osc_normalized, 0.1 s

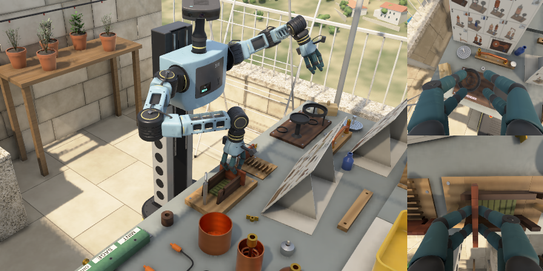R 427 -244 98, -1 0 -100, -1 -100 0, 4, tips 19 -10 130, 19 10 130, -19 10 130, -19 -10 130. L 440 387 322, 51 21 -83, 31 -95 -5, 28, tips 19 22 131, 19 -22 131, -19 -22 131, -19 22 131. Base. Camera 1090 -1294 1008, -52 67 -53, 78 62 3

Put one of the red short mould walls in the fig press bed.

[-0.004, 0.003, -0.012, 0.000, 0.000, 0.000, 1.00, 0.000, 0.000, 0.000, 0.000, 0.000, 0.000, 0.000, 0.000, 0.000, 0.000, 0.000, 0.000, 0.000, 0.000, 0.000, 0.000, 0.000, 0.000, 0.50, 0.000, 0.000, 0.000, 0.000, 0.000, 0.000, 0.000, 0.000, 0.000, 0.000, 0.000, 0.000, 0.000, 0.000, 0.000]
